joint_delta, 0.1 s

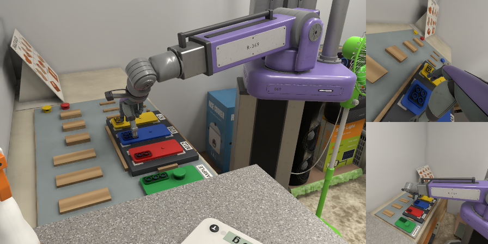R joints 55 82 54 -37 -86 98, 263 -505 82, 0 0 -100, -86 -51 0, 93, tips 15 -10 122, 24 104 119, 6 105 123, -8 32 78, -18 32 70. Torso joints 696. Base. Camera 1094 -257 526, -89 -8 -45, -9 100 0

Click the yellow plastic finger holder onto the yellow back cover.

R513500503498517478493t500508500i500494502m500492500r500500499l500500501 B500500500
